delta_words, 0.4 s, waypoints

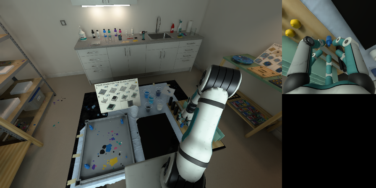R 372 813 503, 0 100 0, -8 0 100, 42, tips 0 -29 146, 28 -9 147, 17 23 147, -17 23 147, -27 -9 147. Base. Camera 915, 0 70 72, 100 0 0

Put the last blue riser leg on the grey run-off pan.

R left 1 down 59 near 1 ccw 1 close 1t500500500i500500500m500500500r500500500l501500500
